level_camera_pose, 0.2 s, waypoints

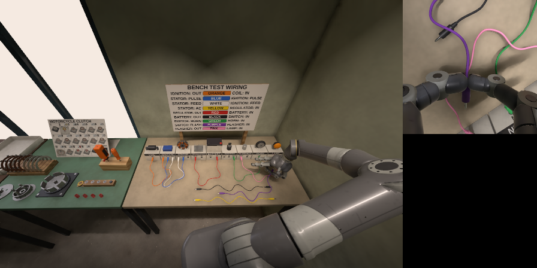R 451 822 511, -15 99 9, -76 -17 62, 0, tips 0 -15 158, 30 116 164, 0 6 160, -30 115 165. Base. Camera 907, 0 68 73, 100 0 0
R613705378485599509424483562000t500500500i500500500m500500500r500500500 B500500500

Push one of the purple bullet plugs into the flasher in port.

R604707384479598506412478542000t500509495i500499501m500486491r500501499
